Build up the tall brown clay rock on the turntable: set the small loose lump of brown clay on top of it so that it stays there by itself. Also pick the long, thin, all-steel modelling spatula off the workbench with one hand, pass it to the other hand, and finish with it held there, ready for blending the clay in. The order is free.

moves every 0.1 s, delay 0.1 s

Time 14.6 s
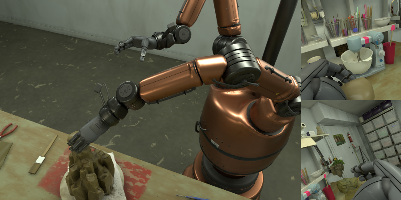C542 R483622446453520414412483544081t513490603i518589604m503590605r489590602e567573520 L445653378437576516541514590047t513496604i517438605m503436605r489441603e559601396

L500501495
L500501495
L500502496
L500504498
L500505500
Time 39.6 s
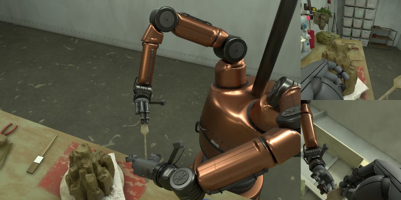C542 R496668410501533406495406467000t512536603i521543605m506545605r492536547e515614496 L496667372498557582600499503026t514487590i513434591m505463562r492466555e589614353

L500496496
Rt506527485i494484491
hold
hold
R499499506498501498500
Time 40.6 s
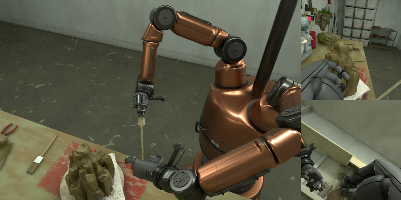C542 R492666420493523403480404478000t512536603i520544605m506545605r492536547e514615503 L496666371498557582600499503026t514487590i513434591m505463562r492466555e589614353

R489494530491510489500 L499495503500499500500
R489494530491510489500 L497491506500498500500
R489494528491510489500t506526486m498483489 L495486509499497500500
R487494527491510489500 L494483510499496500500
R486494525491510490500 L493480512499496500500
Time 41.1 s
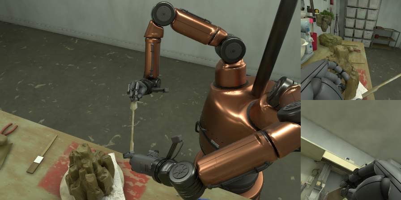C542 R485662436478510403458409500000t512536603i520544605m505545605r492536547e515616513 L493661374495558581600499507026t514487590i513434591m505463562r492466555e590610356

R486494524491510490500 L491478514499495500500
R484495522491510489500 L489476516499494500500
R483496521490510489500 L488474517499494500500
R483496520491510490500 L487474518499494500500
R481495519491510490500 L485475519499494499500
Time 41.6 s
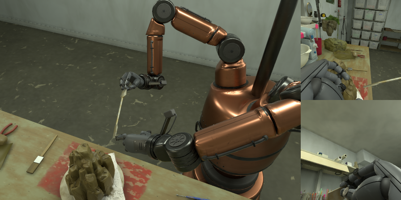C542 R476660448461500408444421524000t512536603i520544605m505545605r492536547e516616520 L487648382486560579598500517026t514487590i513434591m505463562r492466555e590601362

R478495518491510489500 L483476520499493499500
R474495518491510489500 L481478520499493500500
R468495518491510489500 L480480520499493500500
R463495517491510489500 L479483520499493500500
R459495515491510489500 L477484520499493500500
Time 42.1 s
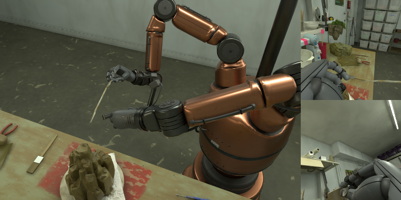C542 R459657458444495417436439547000t512536603i520544605m505545605r492536547e517616524 L476637393477561576596499530026t514487590i513434591m505463562r492466555e585594371

R458496512491510489500 L476486520499493500500
R456497508491511489500 L475488520499493500500
R455497505492510490500 L474490520499493500500
R454497502492509490500 L473492520499493500500
R453498500492510490500 L473494520499494500500
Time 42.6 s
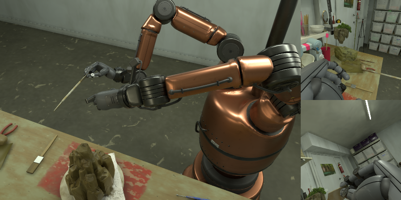C542 R434655462429495430437461567000t512536603i520544605m505545605r492536547e515618521 L462631404468562571591500542026t514487590i513434591m505463562r492466555e576592383

R454498500492510490500 L474496518499494499500
R454498500492509490500 L475497516499494499500
R454498500492509490500 L478497515499495500500
R454497500492509490500 L480498514499495500500
R456498500493509490500 L482498512499496500500
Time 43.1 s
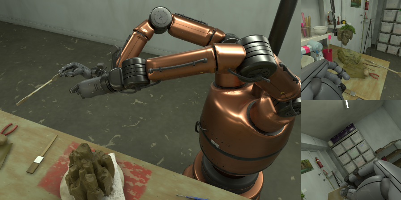C542 R409655463418499443444484582000t512536604i520544605m505544605r492536547e511626511 L448629412462564567586499550026t514487590i513434591m505463562r492466555e565594396

R461498500494508491500 L484498510499497500500
R467498499495507493500 L486499509499497500500
R472498499496506494500 L489499508500497500500
R479498500497504495500 L491499506500497500500
R486498500498503497500 L493499505
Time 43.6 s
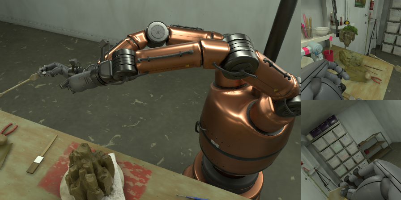C542 R391654463412505453453499588000t513535604i520544605m505544605r492536547e507635498 L441629417458564564584500555026t514487590i513434591m505463562r492466555e559598404

R493499500499502499500
hold
L501499500
hold
hold
R500503501 L500502500
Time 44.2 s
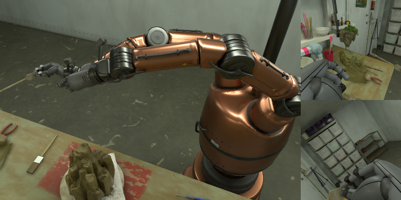C542 R389654463411506455455500589000t513535604i520544605m505544605r492536547e507637495 L440628418458564564583500555026t514487590i513434591m505463562r492466555e558599404

R501508500e500508501 L500508500e500507500
R501513500e500514501 L501514500e501514501
R500519500e500519500 L501519500e501519500
R500522500e500521499 L500522500e501520499
R501524500e500522499 L500524500e500520499
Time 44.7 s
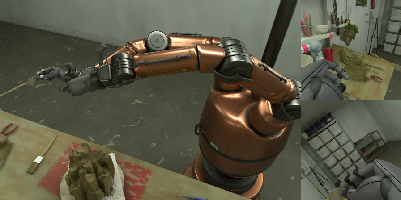C542 R389662463411506455455500589000t513535604i520544605m505544604r492536547e507645495 L440635418458564564583500555026t514487590i513434591m505463562r492466555e558606404

R500521500e500521500 L500522500e500519500
R500518500e500519500 L501518500e501518500
R501517500e500518500 L501516500e501519500
R501518500e500519500 L501518500e501520500
R500519500e500520500 L500520500e500520500
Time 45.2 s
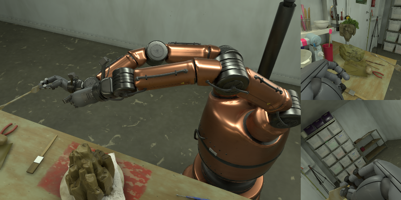C542 R389673463411506455455500589000t513535604i520544605m505544604r492536547e507656495 L440647417458564564583500555026t514487590i513434591m505463562r492466555e558617404

R500519500e500520500 L500519500e500519500
R501518500e500519500 L501518500e501519500
R501518500e500519500 L501518500e501520500
R501520500t505526487i495482491e500521500 L501520500e500521500
R500520500e500521500 L500520500e500520500
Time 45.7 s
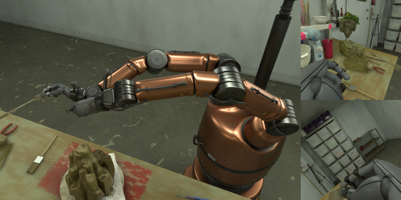C542 R389684463411506455455500589000t513535604i520544605m505544604r492536547e507667495 L440658417458564564583500555026t514487590i513434591m505463562r492466555e558628404

R500519501e500520500 L500519500e500519500
R500517501e500519500 L500518501e500519500
R501518500t505528485i495484491m499486491e500518500 L501518500e501519500
R501519500e500519500 L501518500e501519500
R500518500e500520500 L500518500e501520500
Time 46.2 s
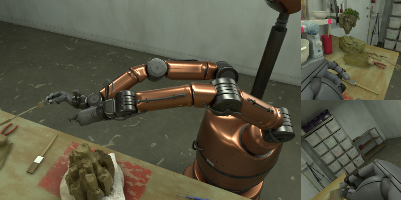C542 R389695463411506455455500589000t512534604i520543605m505543604r492536547e507677495 L440668417458564564583500555026t514487590i513434591m505463562r492466555e558638404

R500515500e500518500 L500516500e500519501
R500513500e501516500 L501513500e501518502
R501507500e501510500 L501507501e501512501
hold
L500499500
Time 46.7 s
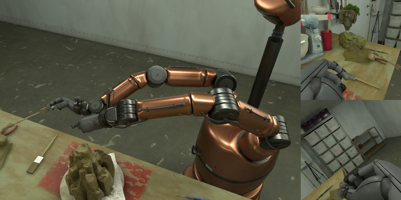C542 R389701463411506455455500589000t512534604i521542605m505543604r492536547e507684496 L440675418458564564583500555026t514487590i513434591m505463562r492466555e558646405

hold
hold
hold
R496502499 L501500500
R491504499499500499500
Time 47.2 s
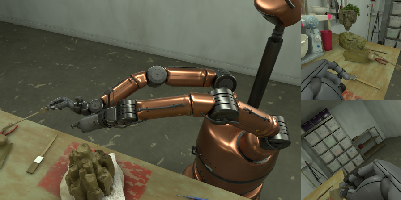C542 R389701463411506455455500589000t512534604i521542605m505543604r492536547e507685495 L440675418458564564583500555026t514487590i513434591m505463562r492466555e558646405

R490506498
R491506498
R492507499500500499500
R494507499
R497507500i494484491m499487491
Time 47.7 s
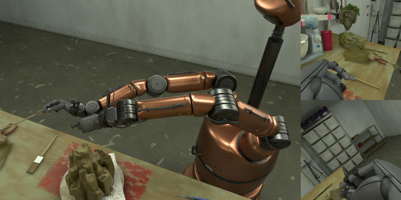C542 R384705462411507455455502589000t512534604i521542605m505543604r492536547e507695485 L440675417458564564583500555026t514487590i513434591m505463562r492466555e558646405

R499506501501501499500
R499504501
R500503499
hold
hold
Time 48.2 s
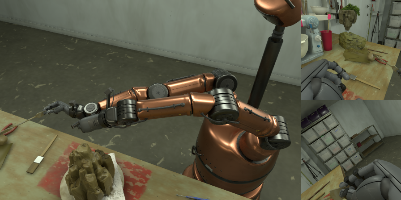C542 R383707462411509455455501589000t512534604i521542605m504543604r492536547e508699481 L440675417458564564583500555026t514487590i513434591m505463562r492466555e558646405

hold
hold
R500496500507499502500
R500492499514498503500
R501490498517498504500
R501489497517498505500
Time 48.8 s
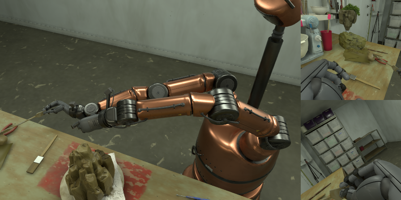C542 R383706462411512455454488588000t512534604i521542605m504543604r492536547e508697483 L440675417458564564583500555026t514487590i513434591m505463562r492466555e558646405

R501490496517499505500
R501491494516499504500
R501491494516499504500
R501491494517499505500
R502492493517498505500
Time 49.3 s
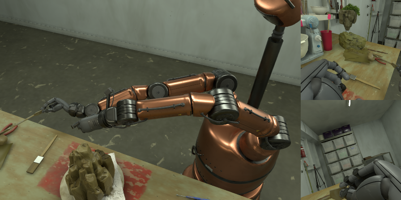C542 R383701459411518458454458578000t512534604i521542605m504543604r492536547e508698482 L440675417458564564583500555026t514487590i513434591m505463562r492466555e558646405

R502492492516498504500
R502492494516499504500t505529484i495483491m500488492
R502493493516499505500
R501495495510499503500
hold
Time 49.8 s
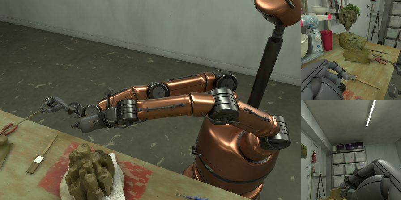C542 R384697456411523462457433561000t512535604i519543605m504543604r492536547e508697482 L440675417458564564583500555026t514487590i513434591m505463562r492466555e558646405

hold
hold
R501497497507500502500
R502495494514500504500
R503494492517499505500
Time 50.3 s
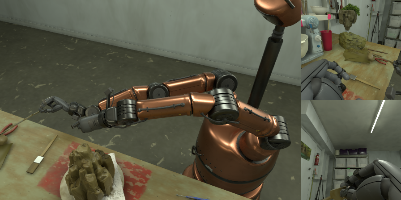C542 R384696454410525464459426553000t512535604i519543605m504543604r492536547e508697481 L440675417458564564583500555026t514487590i513434591m505463562r492466555e558646405

R503495491517499505500
R503495490516499505500
R503497489516498504500
R502499490517498503500
R502501490517498503500
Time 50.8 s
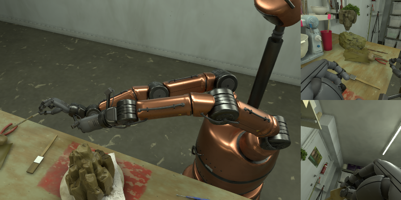C542 R386695449409528470464410525000t512535604i519544605m504543604r492536547e508696481 L440675417458564564583500555026t514487590i513434591m505463562r492466555e558646404

R502503490517498502500
R501504490516498501500
R501506492515499499500
R501509493513499498500
R500510495511499497500
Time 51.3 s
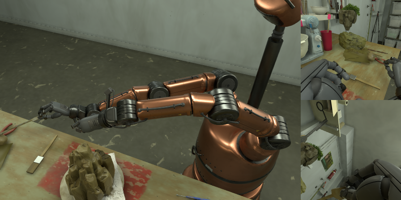C542 R386698445409535476464407498000t512534604i519543605m504543604r492536547e508695481 L440675417458564564583500555026t514487590i513434591m505463562r492466555e558646405

R499512496509499495500
R499511498505499495500
R499509499502500495500t504529484m500488494
R499509500501500495500
R500508500501500495500
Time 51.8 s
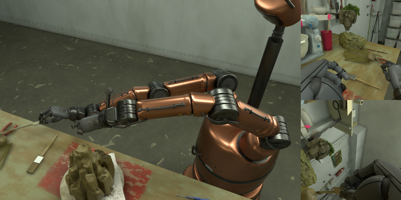C542 R386704444413544479457410489000t512533604i519542605m505543604r492536547e509697480 L440675418458564564583500555026t514487590i513434591m505463562r492466555e558646405

hold
R500501500i497485492m499489494
hold
Rm499488493
Rm501487492
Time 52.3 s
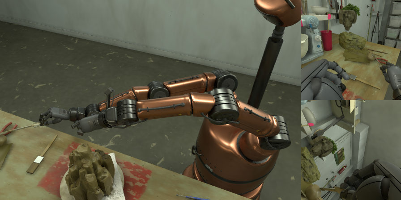C542 R386705444414546479455411488000t511533604i519542605m503544604r492536547e508696480 L440675417458564564583500555026t514487590i513434591m505463562r492466555e558646404

R502499500
R504499499m499488493
R506498499
R506499499
R506498499
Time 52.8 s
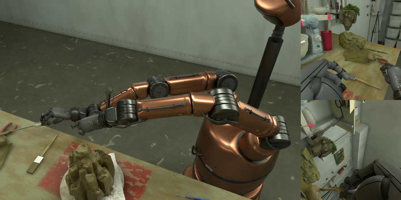C542 R388705444414546480455411488000t511533604i519542605m505544604r492536547e508688482 L440675418458564564583500555026t514487590i513434591m505463562r492466555e558646404

R506499499
Rt505531483
hold
hold
hold
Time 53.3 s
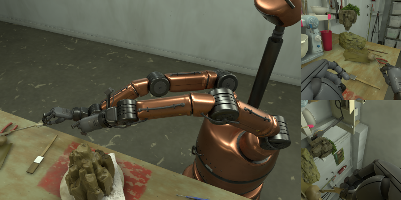C542 R389705443414546480455411488000t511533604i519542605m505544604r492536547e509685483 L440675418458564564583500555026t514487590i513434591m505463562r492466555e558646405

hold
hold
R500500499
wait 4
R499493505494499502500
R498486510488498505500
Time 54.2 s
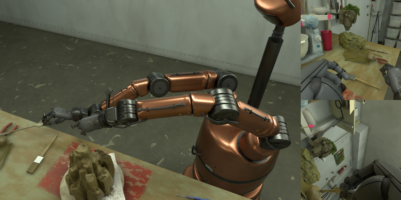C542 R389705443414546479455411489000t511533604i519542605m505544604r492536547e509685484 L440675417458564564583500555026t514487590i513434591m505463562r492466555e558646405

R497484511485499505500
R497484509485501504500
R496485508484502503500
R495486511483503502500
R495489514483503501500
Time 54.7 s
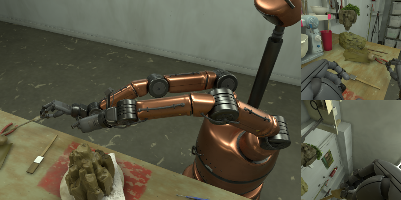C542 R387696448410532469462409515000t511534604i519542605m506544605r492536547e508690484 L440675417458564564583500555026t514487590i513434591m505463562r492466555e558646404

R496490515482503500500
R498494516482503498500t507529484
R498496516482502497500
R498499516482502497500
R497504516482502496500
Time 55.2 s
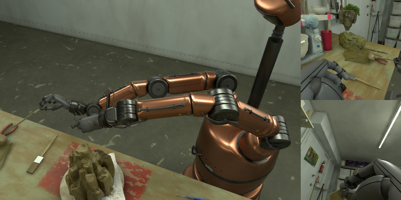C542 R385692456410523464461420546000t511535604i519542605m506545605r492536547e508691486 L440675418458564564583500555026t514487590i513434591m505463562r492466555e558646405

R497506516482502496500
R497508515482502496500t508529484m498486491
R497510514482502495500
R497511513482502495500
R498512512483502495500
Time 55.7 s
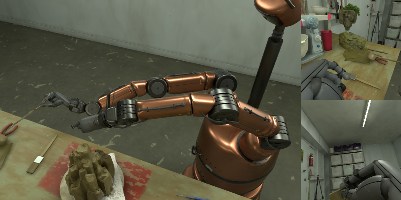C542 R383697464410518461458444571000t511535604i519542605m506545605r492536547e507694487 L440675417458564564583500555026t514487590i513434591m505463562r492466555e558646404

R499513510483501495500
R499513508482501495500
R499514507482502496500
R500515505482502496500
R500514504482501495500
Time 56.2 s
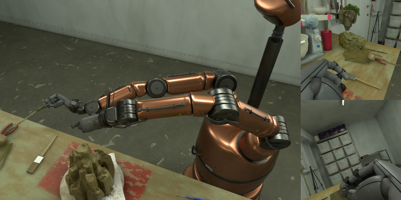C542 R382704468410512458456474586000t511535604i519542605m506545605r492536547e507696488 L440675417458564564583500555026t514487590i513434591m505463562r492466555e558646405

R500513502482500495500
R501513500483500495500
R501513499482500496500
R501512498482500496500
R501511497483500496500
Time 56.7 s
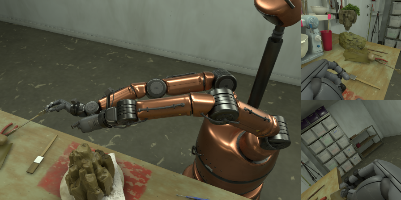C542 R383712469411505455456509589000t511535604i519542605m506545605r492536547e507698488 L440675417458564564583500555026t514487590i513434591m505463562r492466555e558646405

R501510496483500496500t509529484m498485491
R501509496483500496500
R501508496485500497500
R501504497491500498500
hold
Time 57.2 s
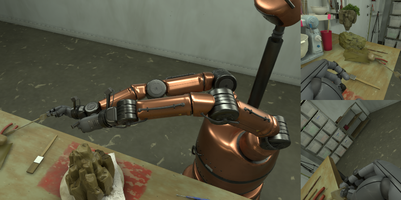C542 R383717467411498455458537583000t512535604i520542605m505544605r492536547e507699488 L440675418458564564583500555026t514487590i513434591m505463562r492466555e558646405

hold
hold
hold
hold
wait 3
R500496494498499502500
